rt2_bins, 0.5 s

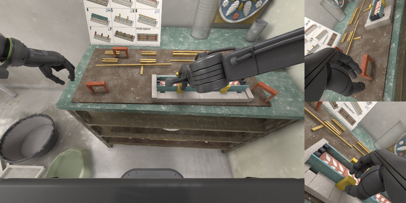R 439 -109 830, 12 0 -99, 99 -4 12, 22, tips 12 23 105, 20 57 106, 5 57 105, -8 34 51, -18 34 45. L 412 280 881, 0 0 -100, -70 71 0, 15, tips 12 -25 105, 20 -53 106, 5 -53 105, -9 -34 55, -18 -33 50. Base. Head 0 56. Camera 124 1 1183, 56 0 -83, 0 -100 0

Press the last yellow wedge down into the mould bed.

0 141 128 134 128 128 128 182 128 128 128 128 128 128 128 127 128 128 128 129 128 128 129 128 128 128 128 128 128 207 128 128 128 128 128 128 128 128 128 128 128 128 128 128 128 128 128 128 128 128
